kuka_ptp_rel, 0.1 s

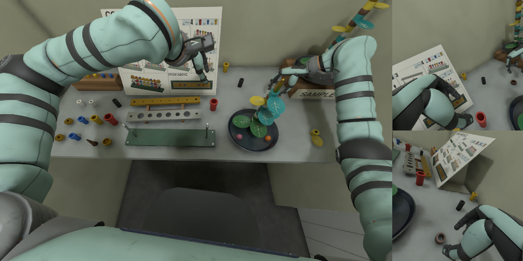R joints 56 39 -4 70 113 -114 9, 601 -255 62, -25 20 -95, 64 77 0, 21, tips 12 16 104, 13 63 106, 5 36 62. L joints 86 52 -50 123 89 -99 125, 498 24 204, 0 -42 -91, -100 -1 0, 21, tips 13 -16 105, 13 -63 105, 5 -36 62. Torso joints 171. Base. Camera 181 8 465, 45 8 -89, 12 -99 -3

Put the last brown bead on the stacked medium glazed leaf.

R: GRIP(20.5)
L: GRIP(20.8)
